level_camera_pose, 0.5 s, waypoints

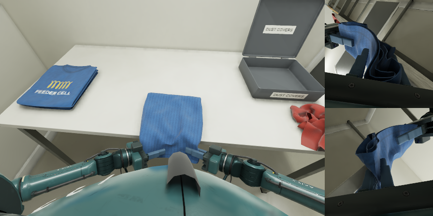R 106 528 247, -80 33 51, -60 -52 -61, 8. L -12 546 263, 88 26 39, -47 38 80, 40. Base. Head 6 49. Camera 1323, 0 75 66, 100 0 0
R526632312420533551440448439008 L497637316588526539453538580040 B500500500 E500500

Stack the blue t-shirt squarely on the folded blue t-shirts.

R526632312420533551440448440000 L496634316588532536453548574040
